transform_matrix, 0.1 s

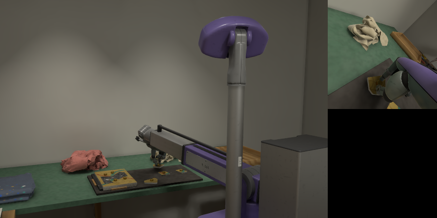R 817 0 53, -1 2 -100, 25 -97 -2, 0, tips 15 36 122, 16 63 122, 7 32 75, -8 28 68, -17 30 59. Base. Camera -836 872 601, 87 -48 -12, -48 -88 0
matrix: 0.968 0.252 -0.007 0.817 0.252 -0.967 0.017 0.000 -0.002 -0.018 -1.000 0.053; gripper: 0.000; thumb: 0.015 0.036 0.122; index: 0.016 0.063 0.122; middle: 0.007 0.032 0.075; ring: -0.008 0.028 0.068; little: -0.017 0.030 0.059
base: 0.000 0.000 0.000

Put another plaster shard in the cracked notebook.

thumb: 0.016 0.046 0.118; index: 0.016 0.055 0.121; middle: 0.007 0.032 0.072; ring: -0.008 0.028 0.065; little: -0.016 0.031 0.059
